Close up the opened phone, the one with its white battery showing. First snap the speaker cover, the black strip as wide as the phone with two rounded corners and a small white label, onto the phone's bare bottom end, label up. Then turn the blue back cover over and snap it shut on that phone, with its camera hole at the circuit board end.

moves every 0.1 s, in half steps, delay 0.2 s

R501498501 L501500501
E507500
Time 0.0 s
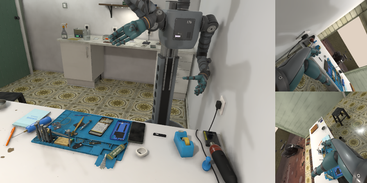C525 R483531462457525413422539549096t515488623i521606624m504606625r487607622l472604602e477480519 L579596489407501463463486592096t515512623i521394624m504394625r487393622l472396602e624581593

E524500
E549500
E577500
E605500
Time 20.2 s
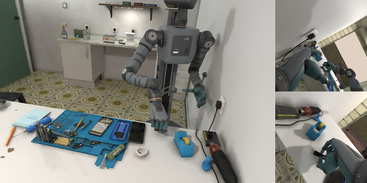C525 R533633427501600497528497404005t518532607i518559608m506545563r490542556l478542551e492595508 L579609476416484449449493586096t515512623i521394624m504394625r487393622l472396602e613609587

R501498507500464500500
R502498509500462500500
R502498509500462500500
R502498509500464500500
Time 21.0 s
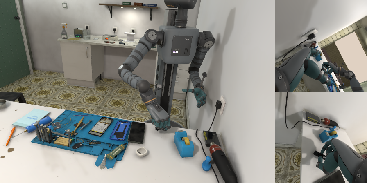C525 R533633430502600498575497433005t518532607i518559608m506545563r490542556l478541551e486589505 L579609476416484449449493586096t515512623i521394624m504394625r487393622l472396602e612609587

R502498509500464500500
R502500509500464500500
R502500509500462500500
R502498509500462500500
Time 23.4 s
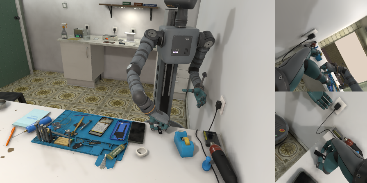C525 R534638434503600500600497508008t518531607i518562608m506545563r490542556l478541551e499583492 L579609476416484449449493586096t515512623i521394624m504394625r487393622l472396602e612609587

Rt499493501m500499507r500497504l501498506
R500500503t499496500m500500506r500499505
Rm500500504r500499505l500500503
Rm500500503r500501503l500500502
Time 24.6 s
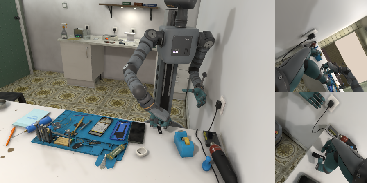C525 R534634434503600499599497490011t517527605i518563606m506543572r490540564l479539558e493585496 L579608476416484449449493586096t515512623i521394624m504394625r487393622l472396602e612609587

R501496501499538501500
R501498501500538500500e478504523
R501498501499538499500
R500498503499538499500
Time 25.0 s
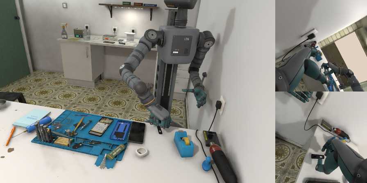C525 R534633434501600499591498458015t517525606i517568608m506543574r490540566l478539560e487587503 L579609476416484449449493586096t515512623i521394624m504394625r487393622l472396602e612609587

R501498501500538500500
R501500501500538500500
R501500501500538500500
R501498501500538500500
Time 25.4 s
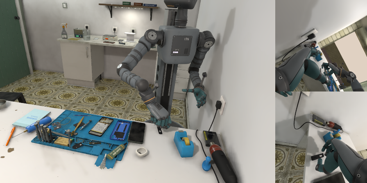C525 R533633434501600498577498437015t517525606i517568608m506543574r490540566l478539560e484588507 L579608476416484449449493586096t515512623i521394624m504394625r487393622l472396602e613609587

R501498501500538500500
R501498501500538500500
R501498501500538500500
R500500503500538500500
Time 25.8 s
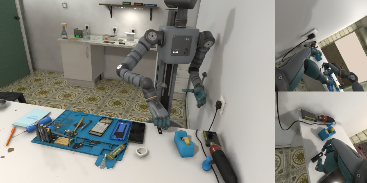C525 R533633434501600498556498417015t517525606i517568608m506543574r490540566l478539560e484591510 L579609476416484449449493586096t515512623i521394624m504394625r487393622l472396602e613609587

R501500501500538500500
R501498501500536500500
R501498501500536500500
R501498501500538500500
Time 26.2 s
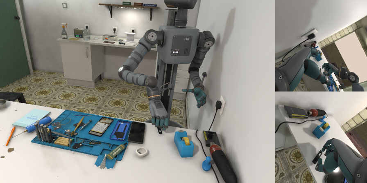C525 R533633434500600497530497405015t517525606i517568608m506543574r490540566l478539560e487594511 L579609476416484449449493586096t515512623i521394624m504394625r487393622l472396602e613609587

R501500501500538500500
R501500501499538501500
R501498501499538501500
R503498503500538500500
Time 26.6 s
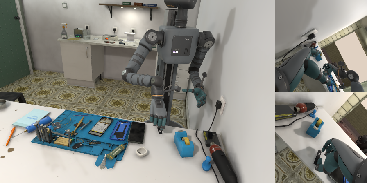C525 R533633434500600497498497400015t517525606i517568608m506543574r490540566l478539560e494599511 L579609476416484449449493586096t515512623i521394624m504394625r487393622l472396602e613609587

R501500501500538500500
R501500501500536500500
R500500503500536500500
R500500503500538503500
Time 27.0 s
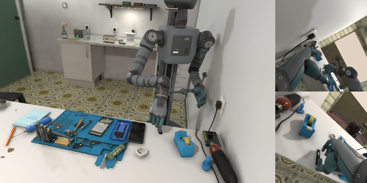C525 R533633434499600497469497405015t517525606i517568608m506543574r490540566l478539560e501602510 L579609476416484449449493586096t515512623i521394624m504394625r487393622l472396602e613609587

R501500501500538503500
R501500501500538500500
R500500503500536500500
R499498501500536500500
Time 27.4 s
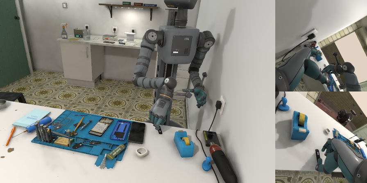C525 R533633434498600497446497416015t517525606i517568608m506543574r490540566l478539560e508602508 L579609476416484449449493586096t515512623i521394624m504394625r487393622l472396602e613609587

R499500501500538500500
R501500501500538500500
R501500501499538501500
R501500501499538501500
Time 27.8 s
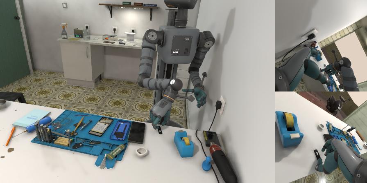C525 R533633434498600498425497434015t517525606i517568608m506543574r490540566l478539560e516602505 L579609476416484449449493586096t515512623i521394624m504394625r487393622l472396602e613609587

R500500503500536500500
R500498503500536500500
R500498503500536500500
R500498500500534500500
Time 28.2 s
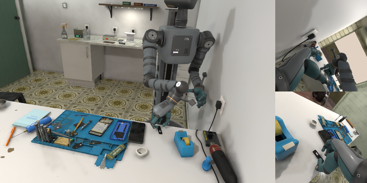C525 R533633434497600499409497459015t517525606i517568608m506543574r490540566l478539560e523600502 L579609476416484449449493586096t515512623i521394624m504394625r487393622l472396602e612609587

R500500500500530500500
R500500503500526500500
R500500503500518500500
hold
